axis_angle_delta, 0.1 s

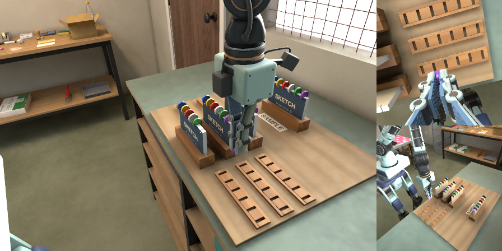R 506 -105 136, 1 0 -100, -19 -98 0, 4. Base. Camera 212 -377 457, 45 70 -56, 81 -58 -7

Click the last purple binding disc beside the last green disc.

position: -1.1 4.7 1.9; rotation: 0.08 1.00 0.05 0.5; gripper: 0.0
base: 0.0 0.0 0.0
